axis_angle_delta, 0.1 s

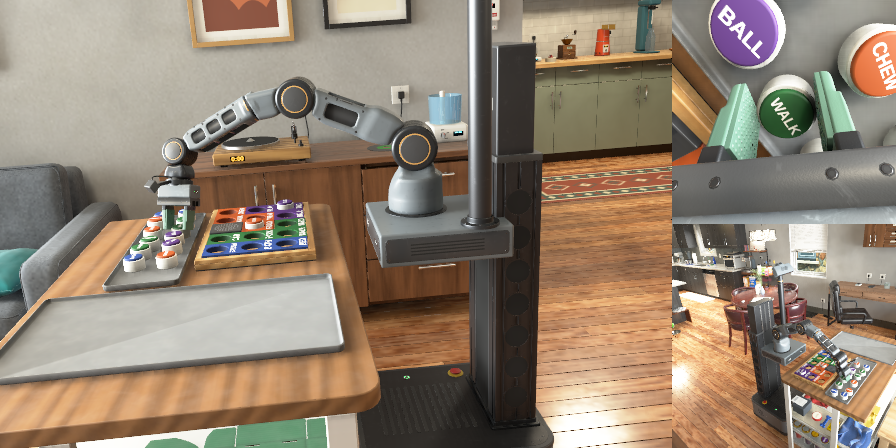R 674 -32 839, 11 29 -95, 94 -34 0, 45. Base. Camera 337 1562 1291, -4 -96 -29, -100 6 -7

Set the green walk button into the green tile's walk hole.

position: 0.0 0.0 1.9; rotation: -0.30 -0.95 -0.06 0.1; gripper: 3.5
